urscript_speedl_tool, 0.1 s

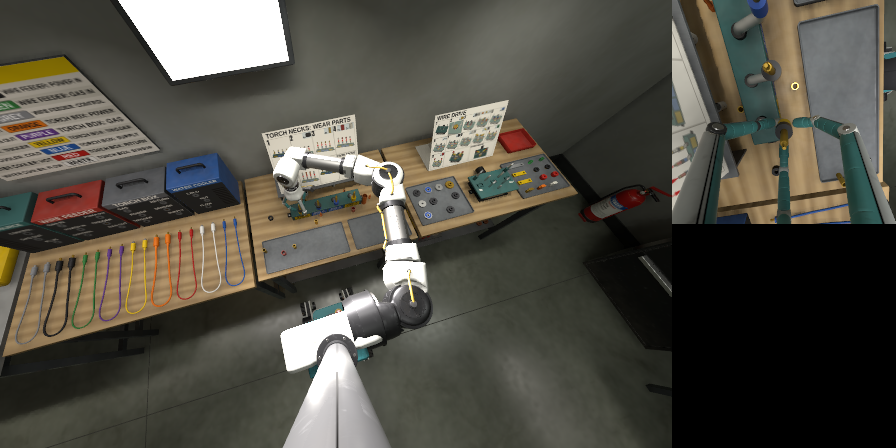R -171 956 494, 3 100 0, -43 2 -90, 33, tips 0 -22 199, 19 11 199, -22 12 200. Base. Camera 1083, 0 92 40, 100 0 0

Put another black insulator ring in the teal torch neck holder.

speedl(in_tool([0.002, -0.003, -0.005, 0.00, 0.00, 0.00]), a=5)
rq_move(199)
set_thumb([0.000, 0.000, 0.000])
set_index([0.000, 0.000, 0.000])
set_middle([0.000, 0.000, 0.000])
set_base([0.000, 0.000, 0.00])
